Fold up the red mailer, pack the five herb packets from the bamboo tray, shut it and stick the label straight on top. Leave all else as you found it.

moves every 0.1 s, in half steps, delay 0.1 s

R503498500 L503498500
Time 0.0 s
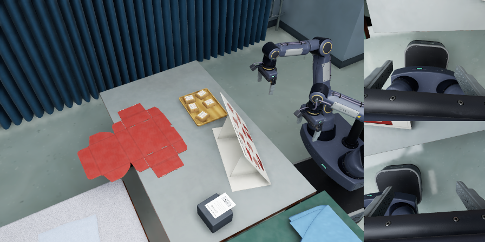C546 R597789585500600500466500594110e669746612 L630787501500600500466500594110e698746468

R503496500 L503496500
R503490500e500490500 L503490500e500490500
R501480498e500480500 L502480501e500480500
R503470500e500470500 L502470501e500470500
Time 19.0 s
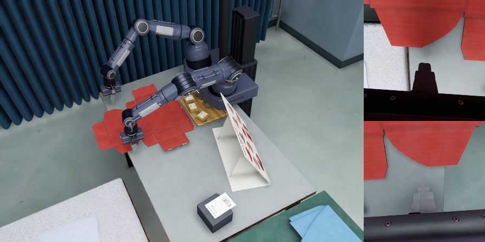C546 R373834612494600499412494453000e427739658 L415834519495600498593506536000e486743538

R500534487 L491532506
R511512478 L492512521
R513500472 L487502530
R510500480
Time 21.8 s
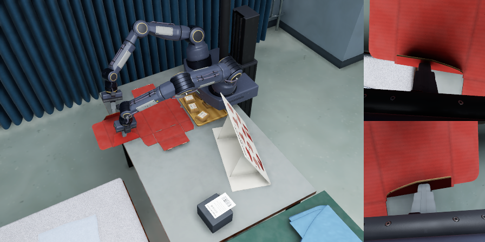C546 R382828586494595471409483463000e429735658 L402829544474596514588517545000e488738539

R513542480 L492542521
R508538489497500500500 L495538514
R502522497 L500522507
hold
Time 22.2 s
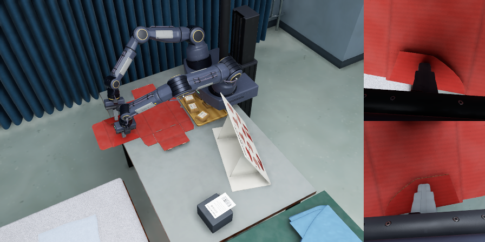C546 R385837581495595470409483463000e429741653 L400837549474595515588517545000e484743541

hold
R495474516 L509476492
R485444536502498501500 L517446478
R473434557505500504500 L526434452496498499500
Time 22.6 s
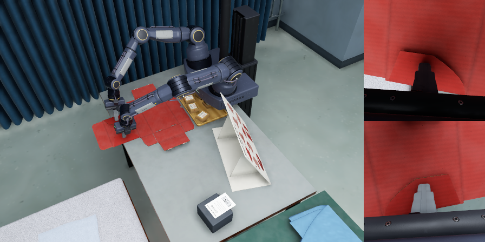C546 R384834583495595469409483463000e428737657 L400834547474595515588517545000e486740540

R470452567508500503500 L535452439492500497500
R469480569508500503500 L536480435492500494500
R475500571508500503500 L540498440492500494500e522502477
R506508589518500503500 L576506452487500488500e531476481
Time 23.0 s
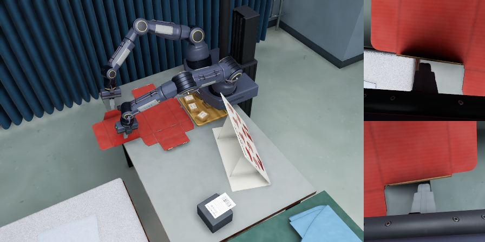C546 R378826597493596474409483462000e428731664 L407827535476597511588517545000e492735536

R543506609528498503500 L614506467481502481500
R569508616530496503500 L632508483481504479500
R572518611527494500500 L630518492484506478500
R566534582518490496500 L605534503492510484500
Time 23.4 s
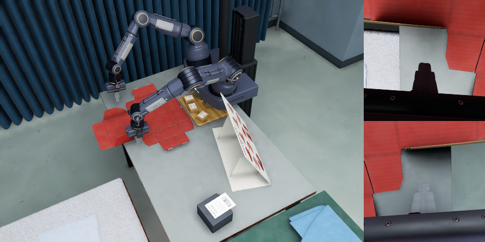C546 R387829619491599492410489457000e433719670 L430829528488599499590511541000e501723534

R555548553509490494500 L576548512500510490500
R534550528504494495500 L543550509502506494500
R514540508 L516540509
R511522486 L493520520
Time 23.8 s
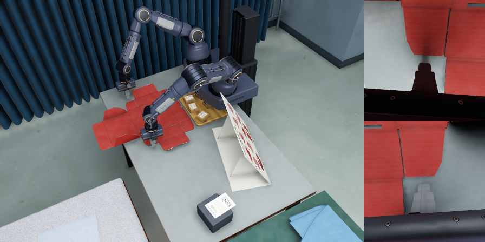C546 R397838628495600497413494452000e432721670 L443838529495600498593506536000e501724533

R516504472 L487504530
R516500475 L488502526
R510500483 L494502518
hold
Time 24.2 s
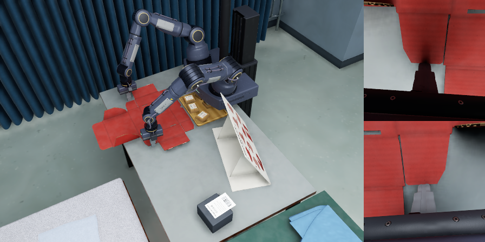C546 R398840626494600499412494452000e432721667 L442839531496600496593506536000e499724535

R510500483497498498500
hold
hold
R510498483485498514500 L493500520497502518500
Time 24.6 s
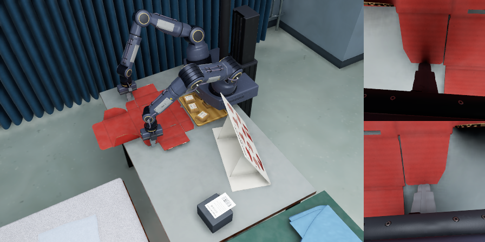C546 R398840626494600500412495452000e433721667 L442839531496600495593506536000e499724535

R513496482477498528500 L492498524491502533500
R514496481475502534500 L492498524489500539500
R515496479477504531500 L492498524490496537500
R515494479481508523500 L494496525494492528500
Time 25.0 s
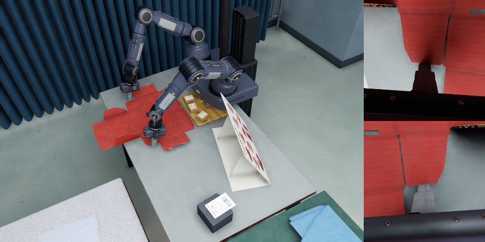C546 R398839626477597491415475454000e438714661 L442839531479597487590525536000e499717540

R514490478485514514500 L493494527499486519500
R497490468491512506500 L475492517502486511500
R469494452492502501500 L447494501504494508500e514518458
R448496439 L430498488e535536409
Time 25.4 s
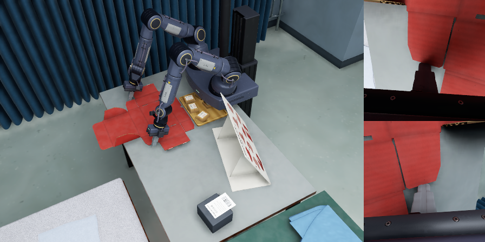C546 R396838625463592489415461465000e447713645 L441838531468592478581539544000e490713556

R442496434 L425496484506502505500e530544415
R439494435 L424496486506502505500e517548433
R441496439493494500500 L424496486e506552448
R459492447486492495500 L439492495511504508500e515546449
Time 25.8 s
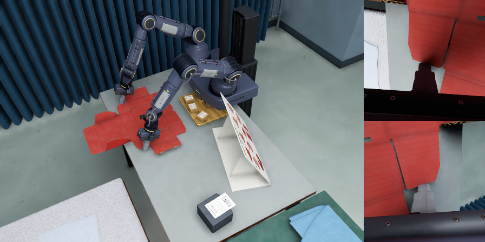C546 R382838617463592488415461465000e437720653 L428838523468592478581539545000e493722542

R487484463480492487500 L464484511520506510500
R505472474476492485500 L481472523524508511500
R511466476478490483500 L487466525527508507500
R512466474483490482500 L485468526525508503500
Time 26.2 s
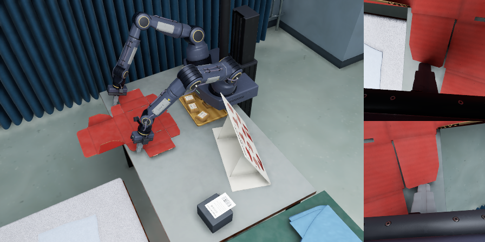C546 R377835614469593480414463465000e432723665 L423835521465593486580537547000e499726534

R513468472490490483500 L484470528521510498500
R517470468498492483500 L482470534515508494500
R520472463502494484500 L480472540512506491500
R526476452502496484500 L474476553513504490500
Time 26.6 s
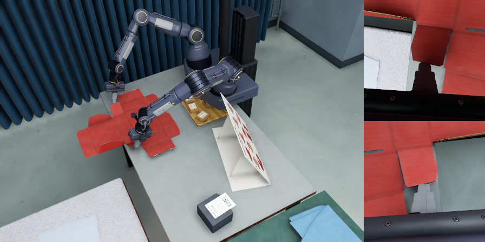C546 R378827610482595474412473462000e429725673 L421827524468595500584528547000e504728529

R534484438501496481500 L468486563517504488500
R540496430498496483500 L464498573518504493500
R538512431494498488500 L462514574514502498500
R534530438493500492500 L466534567509500502500
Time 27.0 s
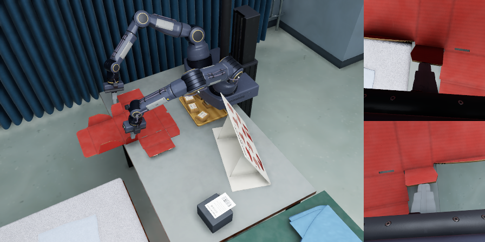C546 R383821600492596474410481460000e430726669 L416821534474596509586519547000e500729531

R533546442495500494500 L470550560507500500500
R525560456 L478562543
R520560460 L477558541502500501500
R519544471499500502500 L485542534
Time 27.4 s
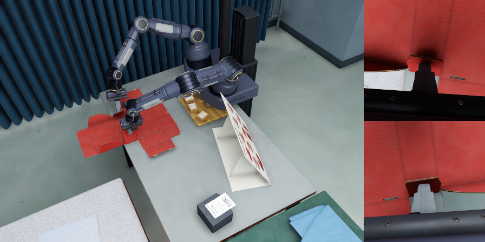C546 R389829588496595470410484460000e429732662 L409829547474595515586516548000e493735535

R516542482 L495544524
R509534492 L498534513
hold
hold
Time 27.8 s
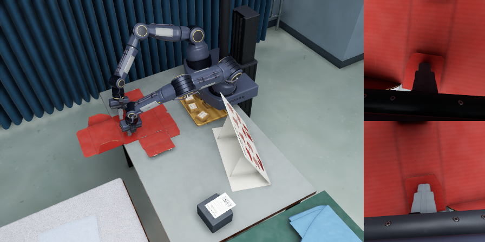C546 R392837583495595469410483460000e428737657 L407837551472595514586518548000e489739537

R502502501 L502504501
R497468518 L511472488
R487432540500502500500 L521436471
R472424564503502502500 L535424446497500498500
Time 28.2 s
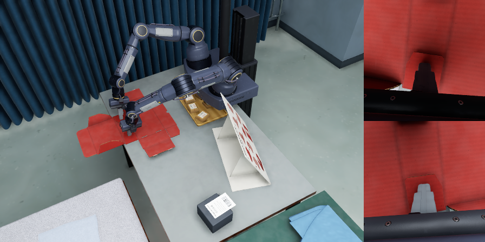C546 R391835584496595470410483460000e428736658 L408835551473595514586517547000e490738536

R464446578508500503500 L542444429494502495500
R463478577508500503500 L542478424491502496500
R469496569506500499500 L537496433495500494500
R491482553501496478500 L536478462503502480500
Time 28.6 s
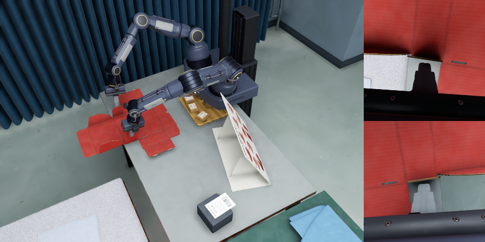C546 R384824601493596474410483460000e429727670 L416824535476596510587517546000e500730531

R521456533494490461540 L528452496511502468500e485510506
R563458522484490468540 L497456520514484481500
R602474521473494483540 L469474529513460500500
R625484520469498492540e517464597 L453486533510446510500
